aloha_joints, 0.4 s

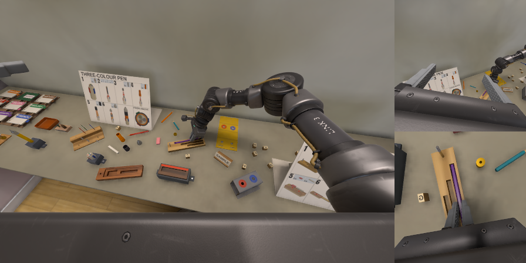R joints 84 3 -115 74 -46 12 -117, 530 31 35, -10 35 -93, 98 20 -3, 9. L joints 73 109 -43 131 -29 17 -84, 424 418 533, 82 -51 -25, -57 -78 -25, 110. Torso joints 773. Base. Head 0 54. Camera 124 1 659, 59 0 -81, 0 -100 0
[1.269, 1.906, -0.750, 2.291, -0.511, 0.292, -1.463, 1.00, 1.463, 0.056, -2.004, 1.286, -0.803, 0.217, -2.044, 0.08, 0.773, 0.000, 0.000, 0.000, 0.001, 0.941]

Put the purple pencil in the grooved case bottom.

[1.269, 1.906, -0.750, 2.291, -0.511, 0.292, -1.463, 1.00, 1.460, 0.056, -2.005, 1.286, -0.803, 0.214, -2.044, 0.12, 0.773, 0.000, 0.000, 0.000, 0.001, 0.940]
